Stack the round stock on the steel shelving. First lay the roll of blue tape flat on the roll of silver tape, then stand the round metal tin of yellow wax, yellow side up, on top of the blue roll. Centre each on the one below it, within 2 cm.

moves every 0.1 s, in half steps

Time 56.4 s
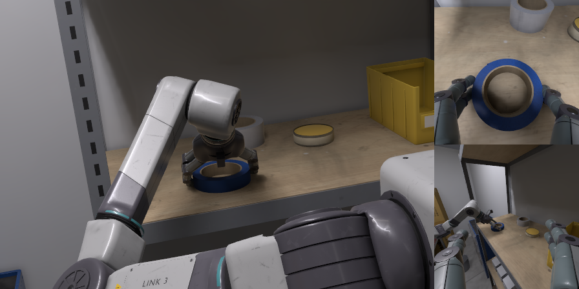C519 R600561527408507538538502592126t500425646i512574647m488574647e683642478 L489615547495574567600501507105t500563646i512441647m488441646e448616437

L502496499t500480502i500514502m500517502
L500482504i500513501m500518501
L501464513t500482501i500514501m500519501
L504448537i500513501m500517501
L508440561t500481501
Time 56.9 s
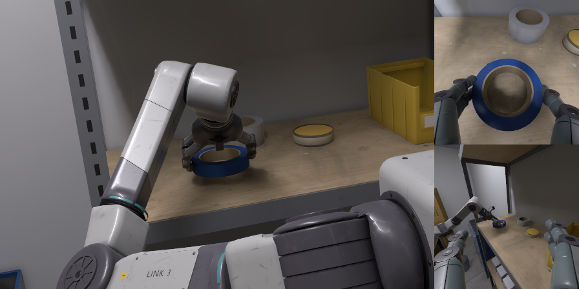C519 R600561527408507538538502592126t500425646i512574647m488574647e683642478 L489607554496574567600500506103t500562646i512442647m488442646e450613443

L511444578
L513454584
L514462586
L516466586e562470565
L519472590
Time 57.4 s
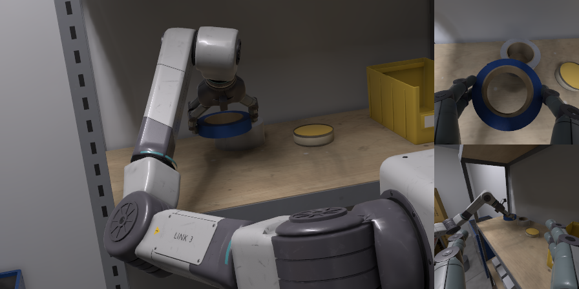C519 R600561527408507538538502592126t500425646i512574647m488574647e683642478 L493597578496574567600499506103t500562646i512442647m488442646e464604462

L521480586
L519490575
L516494559
L509496532
hold
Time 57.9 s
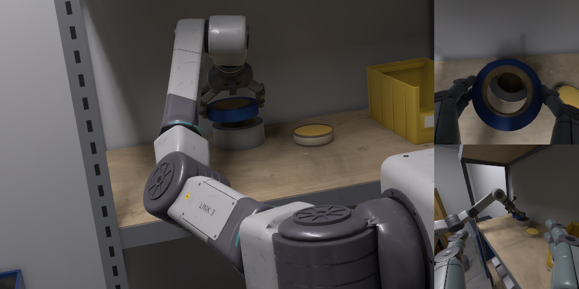C519 R601561527408507538538502592126t500425646i512574647m488574647e683642478 L497595595496574567600500506103t500562646i512442647m488442646e478594473

hold
R497496495
hold
hold
hold
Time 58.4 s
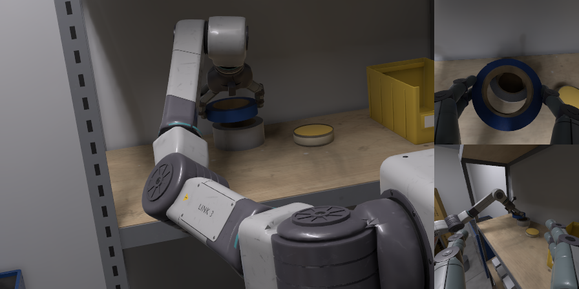C519 R600561527408507538538502592126t500425646i512574647m488574647e683642478 L497595595496574567600500507103t500562646i512442647m488442646e478594473

L498496497
hold
hold
hold
L504500514
L510506534
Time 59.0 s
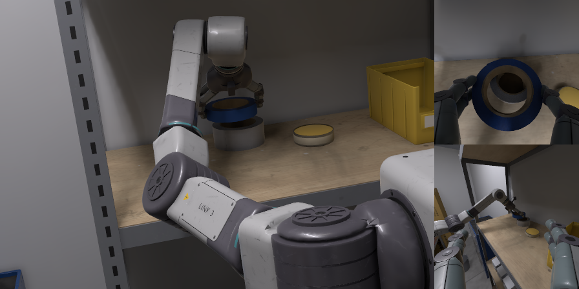C519 R600561527408507538538502592126t500425646i512574647m488574647e683642478 L497596596496574567600500507103t500562646i512442647m488442646e479594474

L513516539
L511522533
L508522521503498501500
L504518510
L500514500
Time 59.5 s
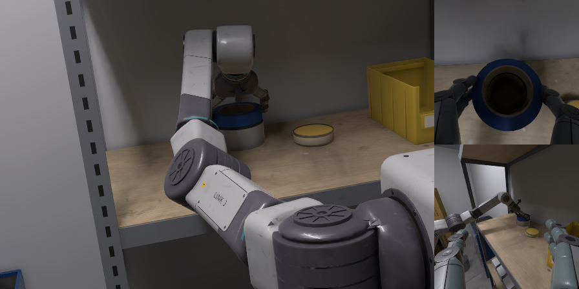C519 R601561527408507538538502592126t500425646i512574647m488574647e683642478 L499602605495573568600500507103t500562646i512442647m488442646e486591477

L498508497
hold
hold
hold
Lt500491501i500506501m500509501
L499496498t500501500i500501500m500501500
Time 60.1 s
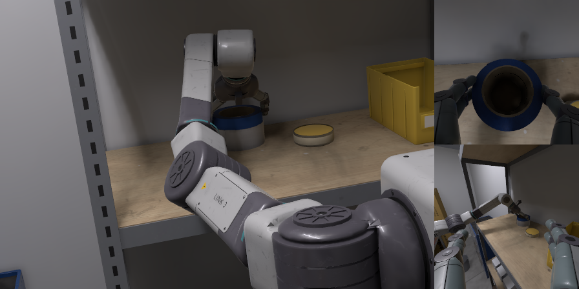C519 R601561527408507538538502592126t500425646i512574647m488574647e683642478 L499603605495573568600500507104t500563645i512442647m488442646e486592477

L499494498i500499500m500499500
L500492496t500501500i500498500m500498500
L500488496t500501500i500498500m500498500
L499484494t500502500i500497500m500497500
L499472484t500507500i500491500m500491500
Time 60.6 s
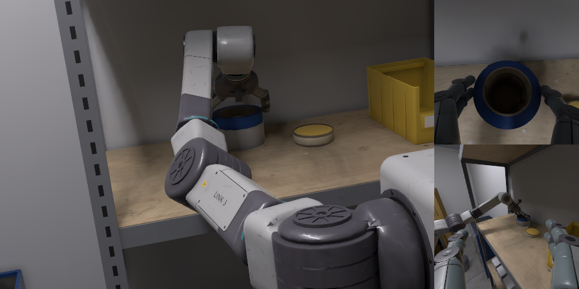C519 R600561527408507538538502592126t500425646i512574647m488574647e683642478 L499601604495573568600500507111t500566645i512439647m488438646e486591477

L503460470t500509500i500488500m500487500
L521452458i500490499
L544452449t500504500e493506497
L567466449i500498500
L581488456501502502500
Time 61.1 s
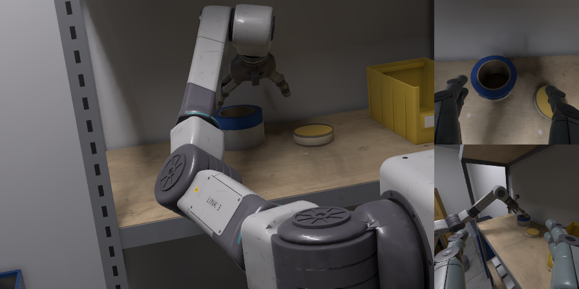C519 R600561527408507538538502592126t500425646i512574647m488574647e683642478 L511591593495573568600500507126t500575645i512426647m488426646e483592476

L590502463
L589514465
L589522468
L583526471e531524509
L572526476
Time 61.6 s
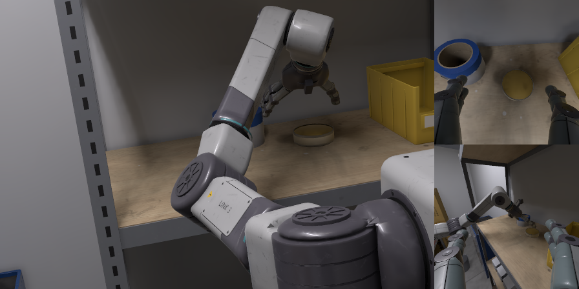C519 R601561527408507538538502592126t500425646i512574647m488574647e683642478 L535596585495572569600501507126t500575645i512426647m488426646e488598477

L558522480502500499500
L532512487
hold
hold
hold
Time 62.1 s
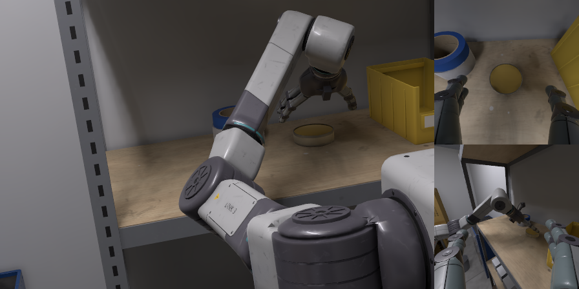C519 R600561527408507538538502592126t500425646i512574647m488574647e683642478 L541599583495572569600501507126t500575645i512426647m488426646e490600478

hold
hold
L499522513t500494501i500505500m500506501
L496546531501502497500i500510500
L496556538t500495500i500504499m500505500e508506502
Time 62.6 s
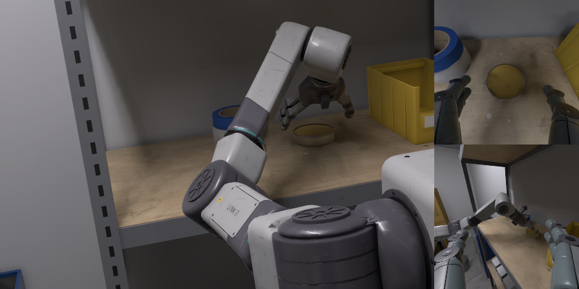C519 R601561527408507538538502592126t500425646i512574647m488574647e683642478 L541606588496572569600500506120t500570646i512434647m488431647e491601478

L496552535500500500500t500497499i500503499m500504499e508498502
L495544529t500497500i500502500m500504500
L497530518t500497500m500503500
L497514507t500499501i500502501
Lt500493502i500507501m500506501
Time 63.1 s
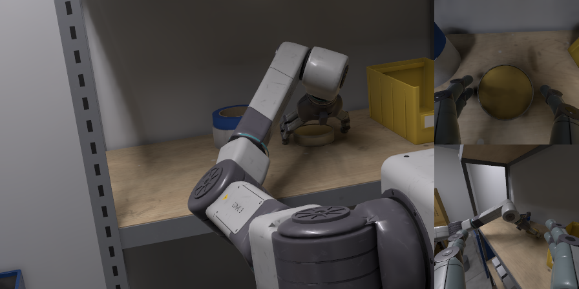C519 R601561527408507538538502592126t500425646i512574647m488574647e683642478 L541615595496572569600500506113t500566646i512436647m488435647e494602479

Lt500499500i500500499m500501500
Lt500494501i500504501m500506502
Lt500501499i500500499m500502500
Lt500498499i500504500m500504500
Lt500498498
Lt500497499i500504499m500505500
Lt500497500i500504500m500506501
Lt500497500i500504500m500506500
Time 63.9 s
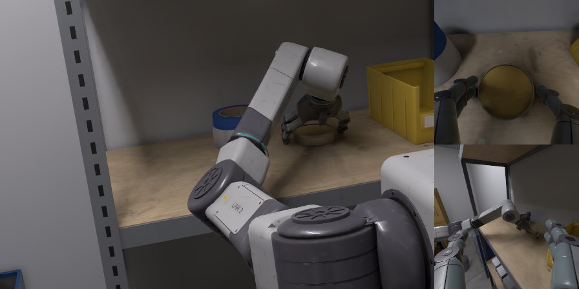C519 R601561527408507538538502592126t500425646i512574647m488574647e683642478 L541615595495572569600501506100t500559646i512445647m488439646e494602479

Lt500497500i500505500m500506500
Lm500506500
Lt500498500i500505500m500507501
Lt500497500i500505500m500507501
Lt500497500i500505500
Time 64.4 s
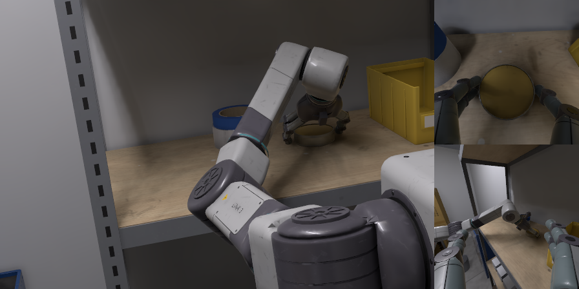C519 R601561527408507538538502592126t500425646i512574647m488574647e683642478 L541615594495572569600501506091t500555645i512451647m488443646e494602479

Lt500497500i500499500m500506501
Lt500497500i500498500m500506500
Lt500497500
Lt500502500m500506500
Lm500507501
hold
Lm500507501
hold
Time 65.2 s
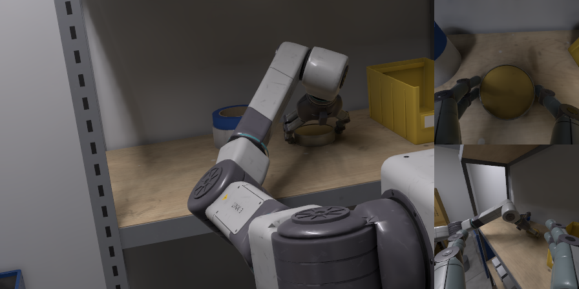C519 R601561527408507538538502592126t500425646i512574647m488574647e683642478 L541615594495572569600501506088t500555645i512450647m488449646e494602479

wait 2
Lm500505500
Lt500498500i500501500m500501500
Lt500491500i500506500m500506500
Lt500484500i500511500m500511500
Lt500481499i500514500m500515500
L499496498
L498482497t500483499i500516499m500516500
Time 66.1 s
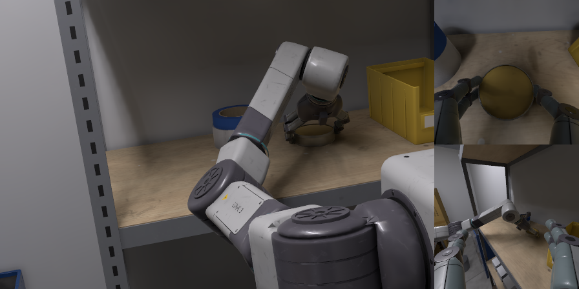C519 R601561527408507538538502592126t500425646i512574647m488574647e683642478 L541615595495572569600501506081t500550645i512452647m488451646e494601479

L497458495
L486426490i500515499
L474406485t500482499m500514500
L452406488
L430420497
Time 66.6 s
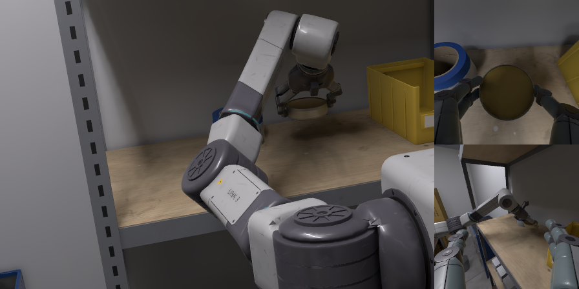C519 R601561527408507538538502592126t500425646i512574647m488574647e683642478 L535596593496572569600500506081t500550646i512453647m488452647e491592479

L413446512
L403464523e485478495
L401486531e490486495
L404500534e497488499
L420510531e502492499
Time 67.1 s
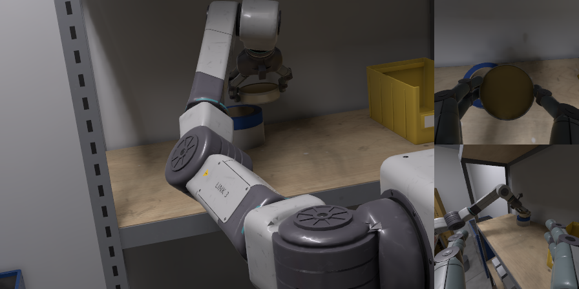C519 R600561527408507538538502592126t500425646i512574647m488574647e683642478 L510589600496573569600500506081t500550646i512453647m488452647e487587478

L441518523e503494501
L469510510
L490500499
hold
hold
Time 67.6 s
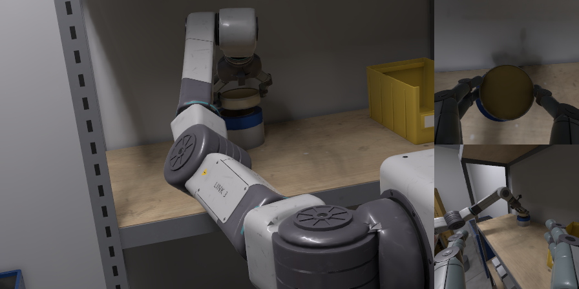C519 R600561527408507538538502592126t500425646i512574647m488574647e683642478 L502592604496572569600500506081t500550646i512453647m488452647e487586478

hold
hold
L494502499502500499500
L488506500
L487510501
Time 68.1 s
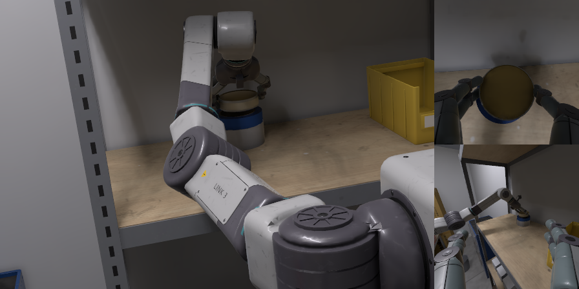C519 R600561527408507538538502592126t500425646i512574647m488574647e683642478 L501594605496572569600500506081t500550646i512453647m488452647e486587477

L489510502
L493510500
L496508498
L498504497
L500500496
hold
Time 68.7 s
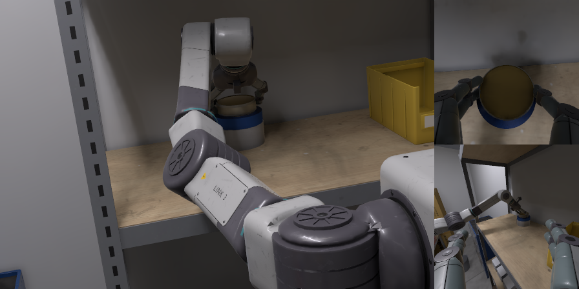C519 R600561527408507538538502592126t500425646i512574647m488574647e683642478 L500596605496572570600500506081t500550646i512453647m488452647e486588477

hold
Lt500491500i500507500m500507500
Lt500499500i500500501m500500501
L498496497t500501500i500499500m500499500
L498492497t500501500i500499500m500498500
L498490497t500502500i500498500m500498500
L499484494t500502500i500497500m500497500
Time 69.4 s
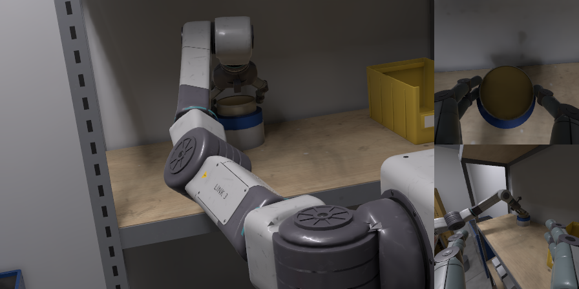C519 R600561527408507538538502592126t500425646i512574647m488574647e683642478 L500596606496572569600500506086t500553645i512451647m488450647e487587477

L500472481t500508500i500491500m500492500
L501458468t500512500i500487500m500487500
L502438451t500515500i500484500m500484500
L503422437t500513500i500487500m500487500
L503414430i500489499m500489499
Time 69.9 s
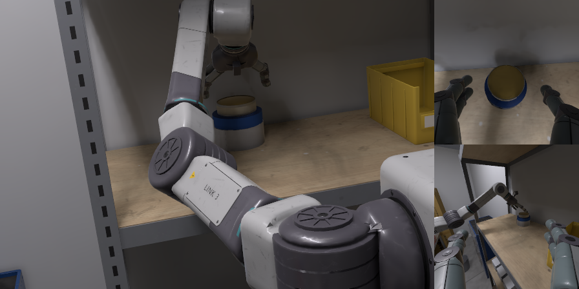C519 R600561527408507538538502592126t500425646i512574647m488574647e683642478 L500583596496571570600500506120t500569646i512432647m488432647e480585475

L504420431t500505500
L504428443t500503500m500497500
L503444456e495482496
L503468475e503492501
L501488490
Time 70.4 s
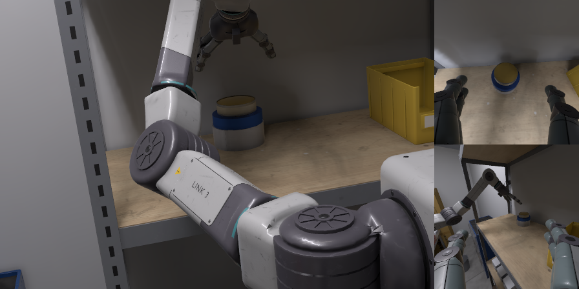C519 R600561527408507538538502592126t500425646i512574647m488574647e683642478 L501567583496572570600500506126t500575646i512426646m488426647e476581472

hold
hold
hold
hold
hold
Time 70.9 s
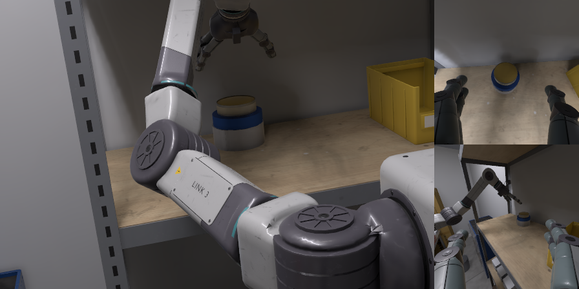C519 R600561527408507538538502592126t500425646i512574647m488574647e683642478 L502567583496572570600499506126t500575646i512426646m488426647e476581472

hold
hold
hold
hold
hold
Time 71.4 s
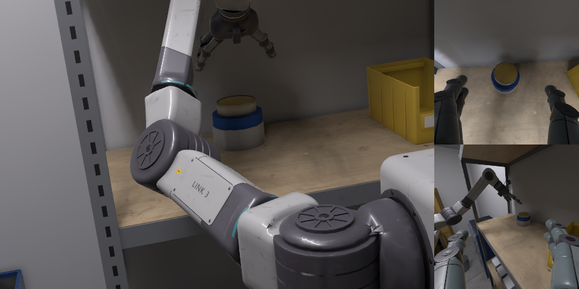C519 R600561527408507538538502592126t500425646i512574647m488574647e683642478 L502567583496572570600499506126t500575646i512426646m488426647e476581472

done
